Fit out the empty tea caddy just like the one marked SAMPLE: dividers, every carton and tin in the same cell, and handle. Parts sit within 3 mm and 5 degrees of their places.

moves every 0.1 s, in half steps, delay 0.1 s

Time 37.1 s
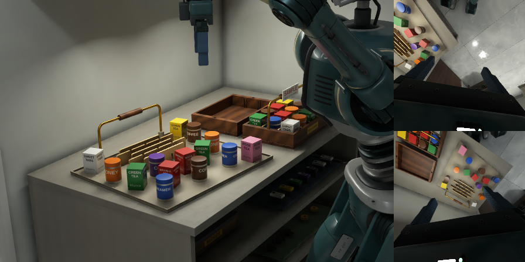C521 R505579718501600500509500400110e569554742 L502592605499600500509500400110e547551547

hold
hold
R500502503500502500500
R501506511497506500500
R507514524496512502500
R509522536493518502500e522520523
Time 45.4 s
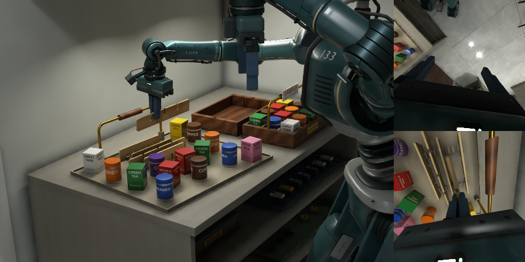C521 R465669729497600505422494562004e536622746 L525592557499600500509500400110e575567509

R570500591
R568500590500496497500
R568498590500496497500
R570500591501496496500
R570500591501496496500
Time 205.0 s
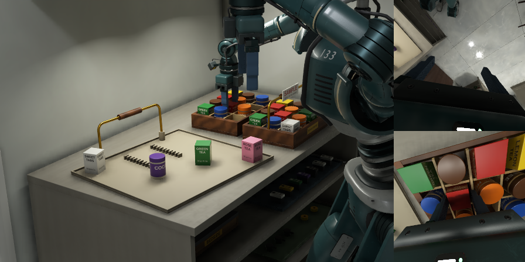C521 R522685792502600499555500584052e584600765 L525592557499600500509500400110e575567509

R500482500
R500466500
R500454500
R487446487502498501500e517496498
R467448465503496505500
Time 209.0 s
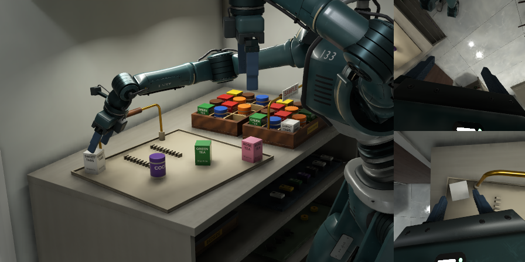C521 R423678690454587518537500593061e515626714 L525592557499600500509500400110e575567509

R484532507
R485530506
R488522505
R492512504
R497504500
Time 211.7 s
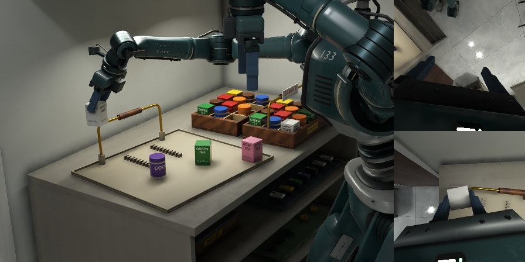C521 R425648696454587519539500592043e515614721 L525592557499600500509500400110e575567509

R588496567500506497500
R589502565500506497500
R589502565
R588504567500504500500
R588504567498506499500
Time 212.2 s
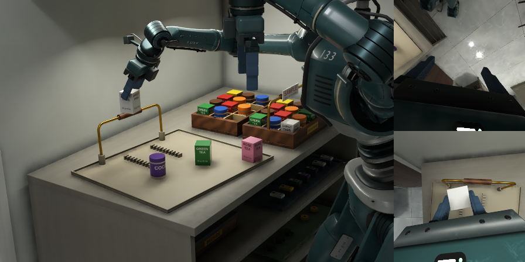C521 R448646713455587521542500591043e533615744 L525592557500600500509501400110e575567509

R589502565
R589502565500504497500
R589502565501504498500
R588500567500504500500
R588500567500504500500
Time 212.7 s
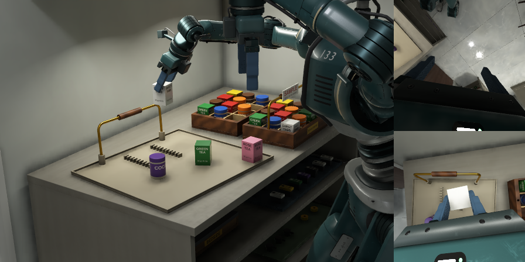C521 R471646731456587523546500589043e557611760 L525592557499600500509500400110e575567509

R589500565498506499500
R589500565
R587500564501504498500
R586500565501504498500e612462493
R589500565498504499500e612468483
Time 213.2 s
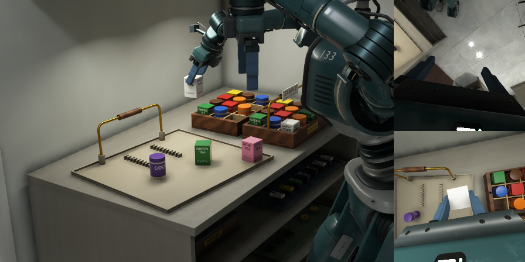C521 R494646749457587525549500587043e587600765 L525592557499600500509500400110e575567509

R589500565500504500500e608476475
R589502565500504500500e602476467
R583512563500504500500e592480464
R578526559500506500500
R555556543501506498500
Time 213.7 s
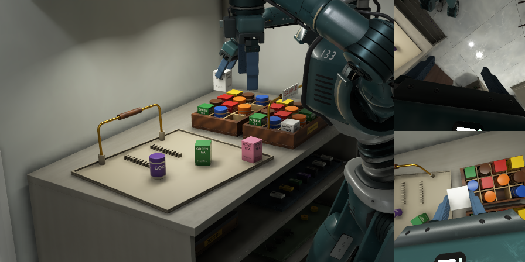C521 R517647766458587526552500585043e615593758 L525592557499600500509500400110e575567509

R531580523
R511578509501502498500
R503554503500502500500
R501526498
R501508498
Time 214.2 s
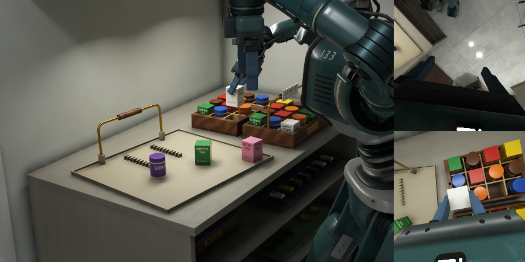C521 R525664772459587528555499583043e619592756 L525592557499600500509500400110e575567509

hold
hold
R499510502
R497522503
R496534502500498500500e492512506
R499542502
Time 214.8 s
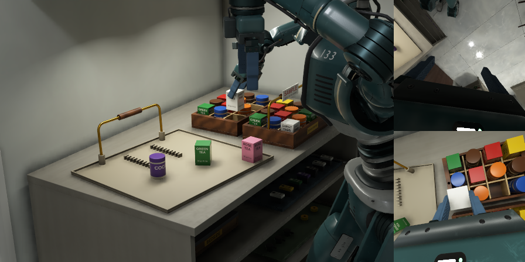C521 R525667772459587527555500583043e618593757 L525592557499600500509500400110e575567509

R500550500
R501554498
R501548498
R500538500
R500528500
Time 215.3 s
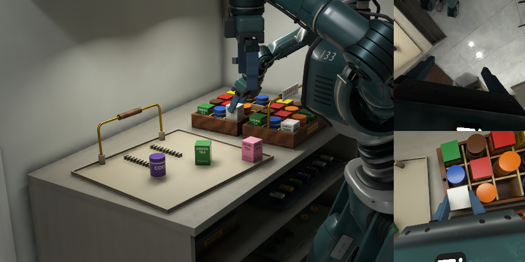C521 R524680772459587527555500584043e614596759 L525591557499600500509500400110e575567510

R500520500
R500510500
hold
hold
R500502500500500500510
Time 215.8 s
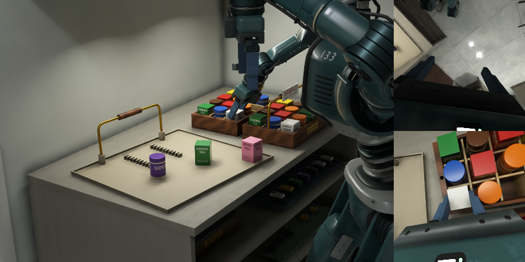C521 R524684772459587527555500584043e612597760 L525592557499600500509500400110e575567510

hold
hold
hold
R500494500
R500482500
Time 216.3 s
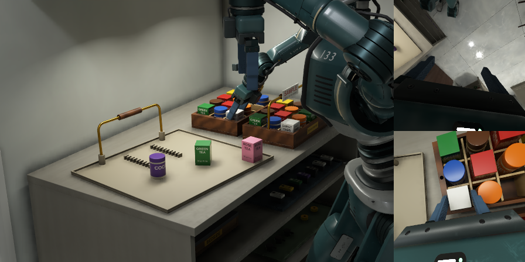C521 R524684772459587527555500584053e612597760 L525592557499600500509500400110e575567510

R500466500
R500454500
R495448488498496496500
R480446468495490491500e493496502
R465456442493486484500
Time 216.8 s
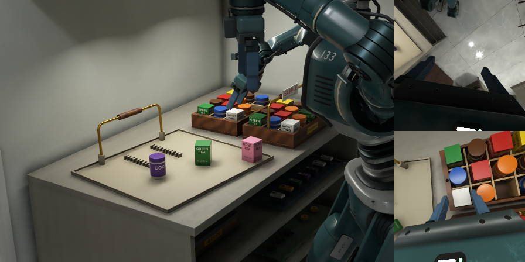C521 R524673771460588526553499585053e615594758 L525591557499600500509500400110e575567510

R453478422492484481500
R450496413492482481500
R452500407492482481500
R459502405492482481500
R463502400492482481500
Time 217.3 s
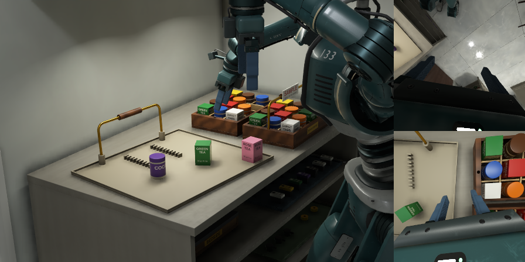C521 R512669749473595515539497592053e599598763 L525592557499600500509500400110e575567509

R466502400492484481500
R470502398492484481500
R474502399492482481500
R474500399492482481500
R475504402492482481500
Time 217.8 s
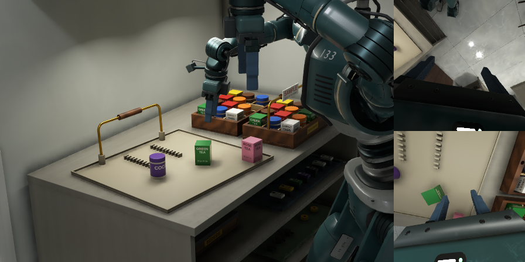C521 R505669722488599505523498597053e574606764 L525592557499600500509500400110e575567509

R478514404492484481500e405528471
R483522424493488486500e423518471
R488530454496492492500e454514480
R495528481
hold
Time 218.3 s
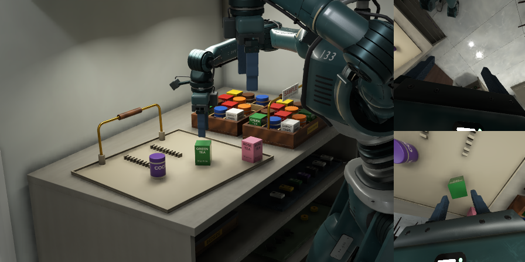C521 R500674703501600500512500599053e553613758 L525592557499600500509500400110e575567509

hold
hold
R500500500500498500500
hold
hold
R500512500500500500509
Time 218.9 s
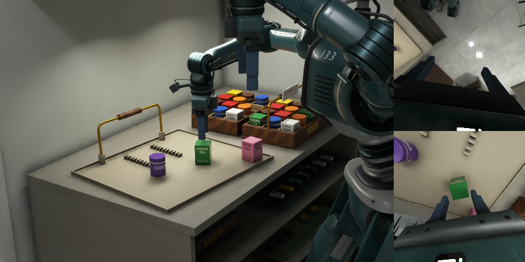C521 R500675703501600500511500599053e552614757 L525592557499600500509500400110e575567509

R500526500
R500536500
R501536498
R500534500
R500530500
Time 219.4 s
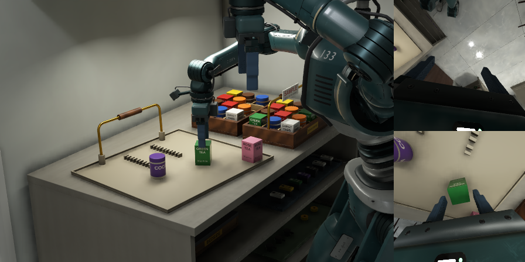C521 R500682703501600500511500599062e551616757 L525592557499600500509500400110e575567509

R500520500
R500508500500498500500
hold
hold
R500500500500500500460
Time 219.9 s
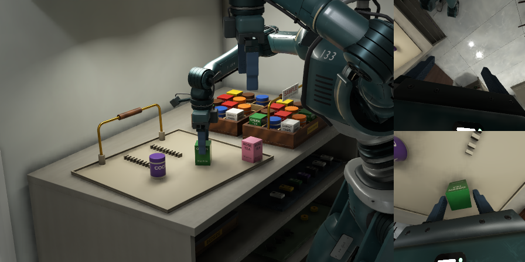C521 R500686703501600500510500599062e551617756 L525592557499600500509500400110e575567509

R500500500500500500460
R500500500500500500460
R500500500500500500460
R500500500500500500490
R500500500500500500490
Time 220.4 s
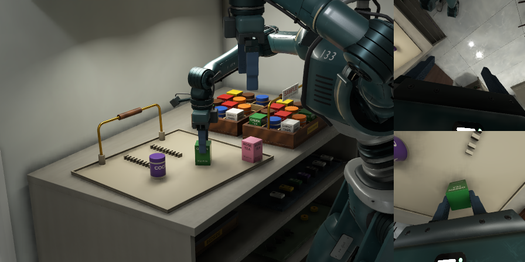C521 R500686703501600500510500600043e551617756 L525592557499600500509500400110e575567509

R500498500500500500490
R500488500500500500490
R500474500
R500460500
R500450500
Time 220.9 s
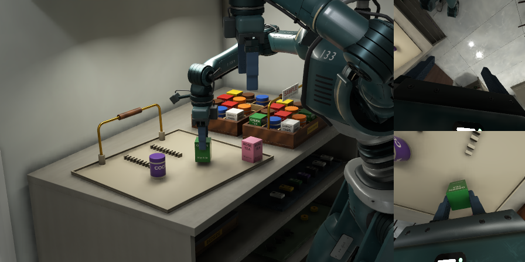C521 R500683703501600500510500599041e551616757 L525592557499600500509500400110e575567509

R500438500
R502432504500502500500
R512436526500506500500
R526444553500510500500
R537464577498512499500
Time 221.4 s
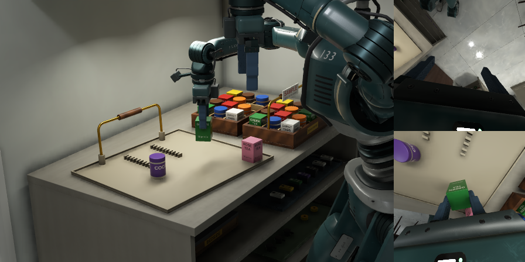C521 R502666706501600500513500599041e554612759 L525592557499600500509500400110e575567509

R543480592498514499500
R545492599500516500500
R545498599502514501500
R547500598501514498500
R547500601501514498500
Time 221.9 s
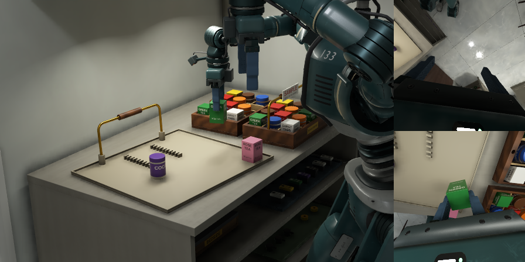C521 R513663731500600499525501597041e578605765 L525592557499600500509500400110e575567509

R545500599500514500500e578482497
R547500601500514500500
R545500599500514500500
R547502601501514498500
R547500598501514498500
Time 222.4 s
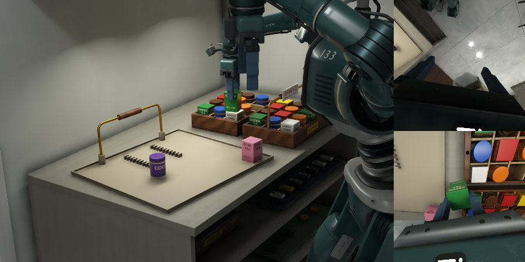C521 R525663758501600499538501593041e598599764 L525592557499600500509500400110e575567509

R547500598500514500500e536496491
R545500599502514501500
R545500599503516500500
R545502596501514498500
R543506590500514500500
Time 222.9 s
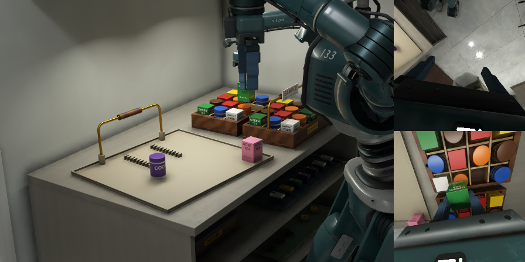C521 R537663784501600499550500587041e607597762 L525592557499600500509500400110e575567509

R532514568
R521520543503504500500e499510502
R508516519501502498500
hold
R500500500
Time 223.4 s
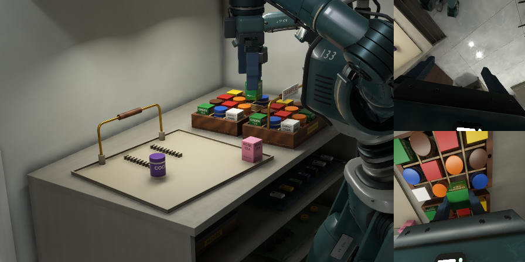C521 R543666797501600499555500584041e607598762 L525592557499600500509500400110e575567509

hold
hold
hold
R498512499
R497526497503500500500
R498544499
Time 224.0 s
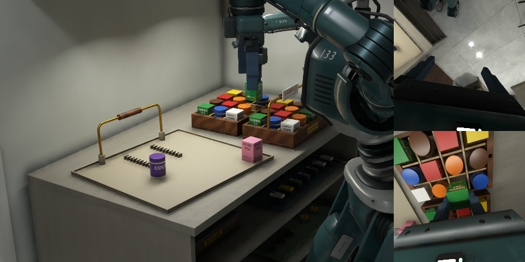C521 R542668797501600499555500584041e607598762 L525592557499600500509500400110e575567509

R498556499
R499562502
R499558502
R500542500
R500526500
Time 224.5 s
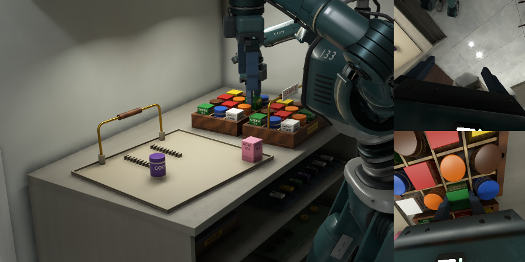C521 R542682797501600500555499584041e603600763 L525592557499600500509500400110e575567509

R500512500
hold
hold
R500500500500498500511
hold
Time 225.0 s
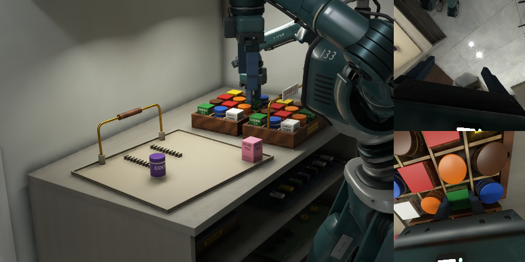C521 R542685797501600500555499584042e602600763 L525592557499600500509500400110e575567509

hold
hold
R500498500
R500488500
R501476498
R501460498e517498496
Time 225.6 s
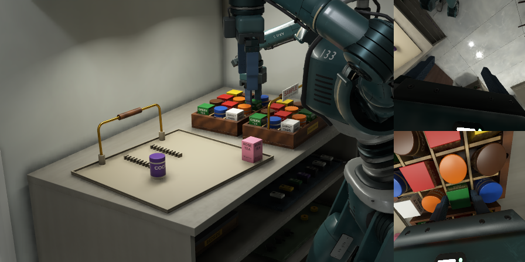C521 R542683797501600500554499584052e602600763 L525592557499600500509500400110e575567509

R500446500e517498496
R499426502502488501500e521494494
R498408499504476501500e521492494
R480406486506468499500
R459418471506466499500
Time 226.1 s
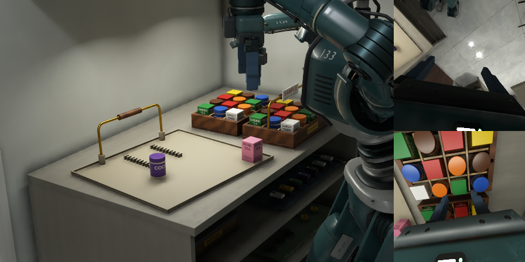C521 R542664797500600502544498590052e608598761 L525592557499600500509500400110e575567509

R432448454507464501500
R415474443507464501500
R406490435507464501500
R406498435507466501500
R404500434507466501500
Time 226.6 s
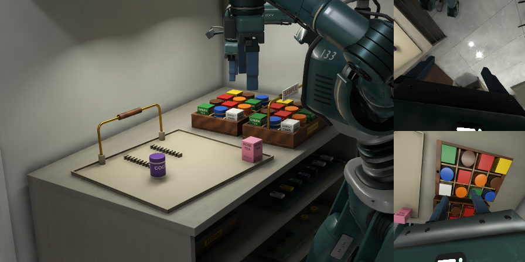C521 R522654783498600509513492599052e599598764 L525592557499600500509500400110e575567509

R404500434504464501500
R406500435504464501500
R406500435507466501500
R406502435507466501500
R404500434506464502500
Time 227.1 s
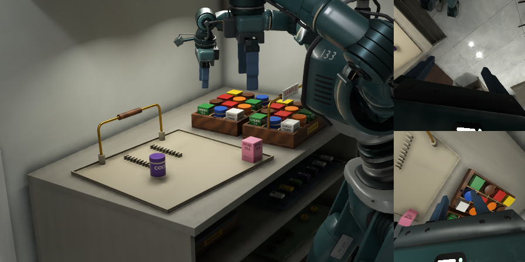C521 R497654765494599513482486597052e578604765 L525591557499600500509500400110e575567509

R406500435506464502500
R406500435509466502500e412516474
R406500435509466502500
R406498435506466502500
R407500434506466502500
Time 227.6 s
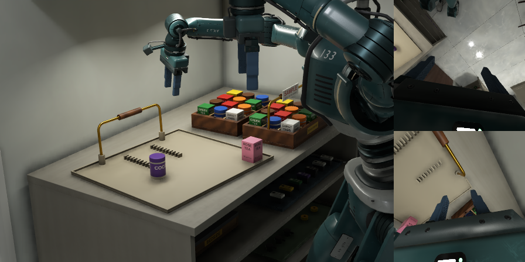C521 R472654748488598517452480585052e554610758 L525591557499600500509500400110e575567509

R406500435506464502500
R406502435509464502500
R411506438509468502500
R434514454504478501500
R459520471502486501500
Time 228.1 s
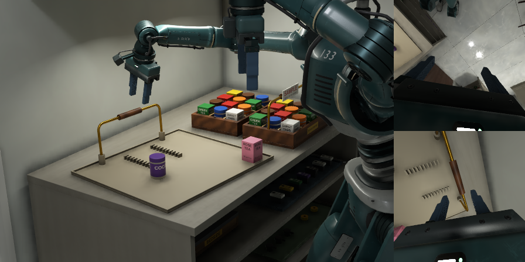C521 R448655730482597518429475565052e532612743 L525592557499600500509500400110e575567509

R480516489
R494508498
R500502500
hold
hold
hold
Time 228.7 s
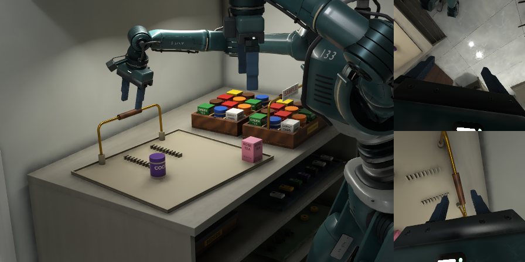C521 R444658728481597517426474562052e527613739 L525592557499600500509500400110e575567509

R499510502500500500486
R498520506
R495528506
R495530506
R494536508
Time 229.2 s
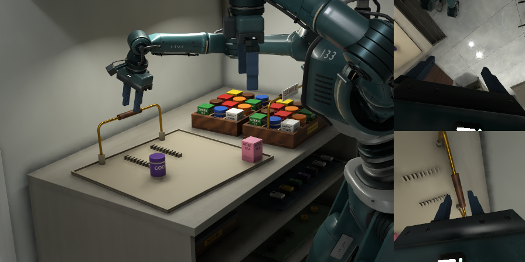C521 R444662729481597517426474562038e527614739 L525592557499600500509500400110e575567509

R494538508
R492534506
R493528505
hold
R500504500
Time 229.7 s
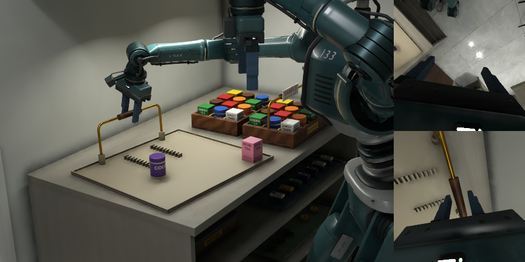C521 R442671731481597517426474563038e526617737 L525592557499600500509500400110e575567509

R500500500
hold
R500500500500500500462
hold
hold
hold
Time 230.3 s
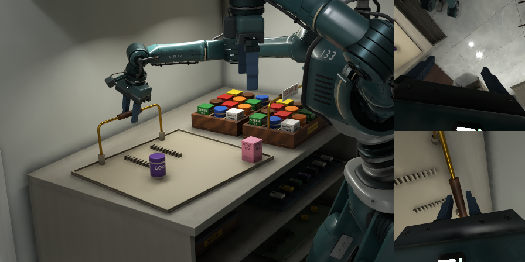C521 R442671730481597517426474562027e527618737 L525592557499600500509500400110e575567509

hold
hold
R500498500
R500488500
R500474500
R500460500
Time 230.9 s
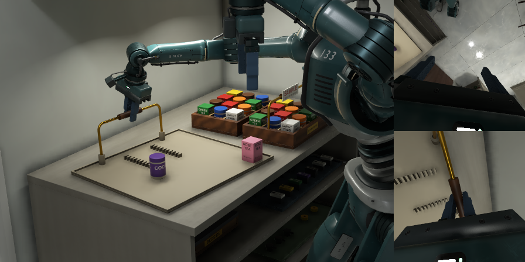C521 R442670731481597517426474562017e527617737 L525592557499600500509500400110e575567509

R500448500
R500438500
R503430503
R523434519
R548442539500498500500
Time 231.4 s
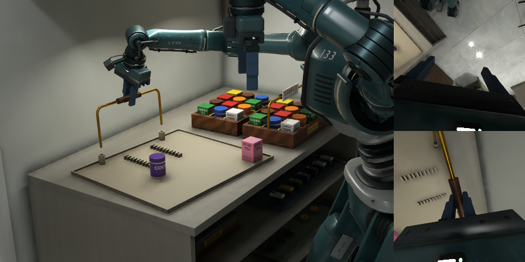C521 R442656731481597517426474562017e526612738 L525592557499600500509500400110e575567509

R571462558499496502500
R582480567502496501500
R588494572500496500500
R588498572500496500500
R590500574
